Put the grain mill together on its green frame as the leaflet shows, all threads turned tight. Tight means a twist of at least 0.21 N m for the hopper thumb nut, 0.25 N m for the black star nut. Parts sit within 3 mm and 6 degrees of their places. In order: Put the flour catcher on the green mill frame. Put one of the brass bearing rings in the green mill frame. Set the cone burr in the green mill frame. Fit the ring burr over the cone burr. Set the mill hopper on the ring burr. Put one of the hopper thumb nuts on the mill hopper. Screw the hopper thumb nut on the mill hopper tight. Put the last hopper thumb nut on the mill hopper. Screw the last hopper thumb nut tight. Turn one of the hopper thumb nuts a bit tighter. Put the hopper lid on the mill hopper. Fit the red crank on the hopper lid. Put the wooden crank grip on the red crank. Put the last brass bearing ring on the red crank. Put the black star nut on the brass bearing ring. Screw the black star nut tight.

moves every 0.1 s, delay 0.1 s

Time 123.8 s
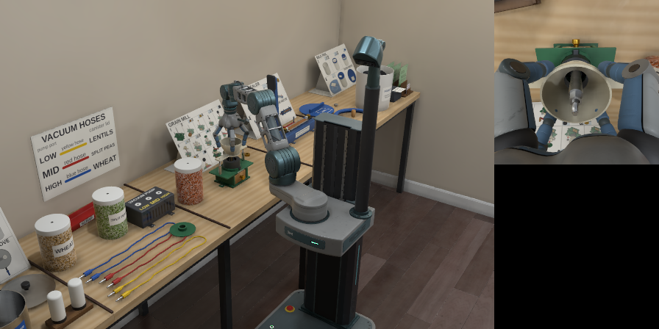C526 R480770846500600500401500487097t500442657i556500658m500558658r441500658e514695783

R500500500i476502496m503475496r525502496
R501502501i476502496m503475496r525502496
R501504501i476502496m503475496r525502496
R501505501i476502496m503475496r525502496
R500505500i476502496m503475496r525502496
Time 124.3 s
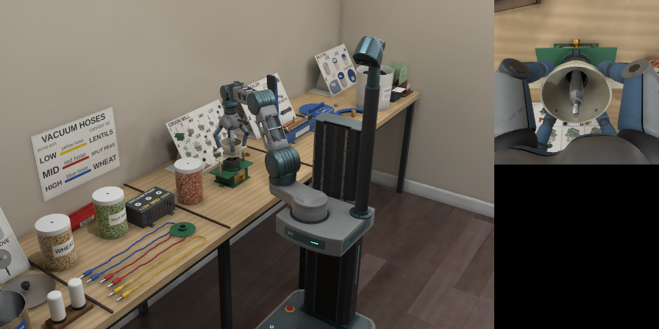C526 R480771846500600500401500487097t500442657i556500658m500558658r441500658e514695784

R500505499i476502496m503475496r525502496
R500505499i476502496m503475496r525502496
R500505500i476502496m503475496r525502496
R500505500i476502496m503475496r525502496
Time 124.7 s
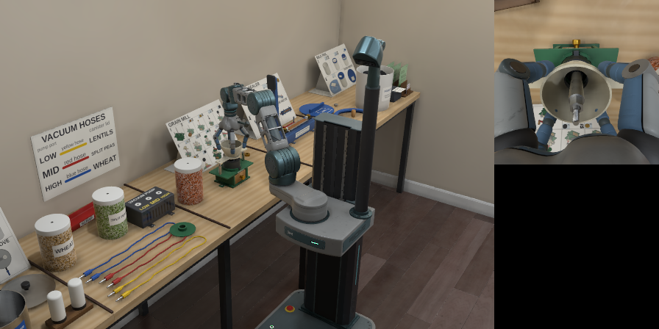C526 R480774846500600500401500487097t500442657i556500658m500558658r441500658e514696784

R500505500i476502496m503475496r525502496
R500505500i476502496m503475496r525502496
R500505500i476502496m503475496r525502496
R500505500i476502496m503475496r525502496
